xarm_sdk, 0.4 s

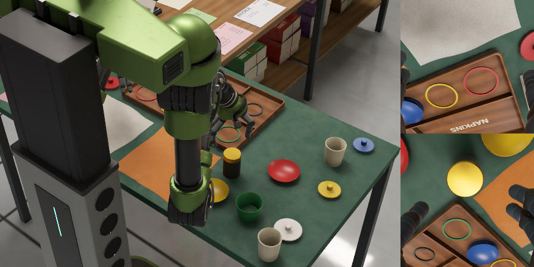R 383 -136 922, 0 1 -100, -80 60 0, 90, tips 0 -54 146, 12 54 147, -12 53 147. L 402 336 924, 0 0 -100, 51 86 0, 126, tips 0 75 145, 12 -74 147, -12 -74 147. Base. Camera -735 -890 2168, 58 45 -67, 61 -79 -1
right.set_servo_cartesian([383.2, -136.0, 922.0, 179.8, 0.3, -127.0])
right.set_gripper_position(608)
right.move_thumb(0.0, -53.9, 145.7)
right.move_index(11.5, 54.0, 146.6)
right.move_middle(-11.5, 52.9, 146.9)
left.set_servo_cartesian([401.8, 335.6, 923.6, -179.8, 0.2, 149.3])
left.set_gripper_position(850)
left.move_thumb(0.0, 75.2, 145.4)
left.move_index(11.5, -74.1, 146.5)
left.move_middle(-11.5, -74.1, 146.5)
base.move(0.0, 0.0, 0.0)

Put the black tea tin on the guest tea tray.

right.set_servo_cartesian([371.7, -153.0, 921.6, 180.2, 0.2, -126.0])
right.move_thumb(0.0, -54.6, 145.7)
right.move_index(11.5, 53.0, 146.6)
right.move_middle(-11.5, 52.9, 146.3)
left.set_servo_cartesian([401.9, 335.7, 923.5, -179.9, 0.2, 149.3])
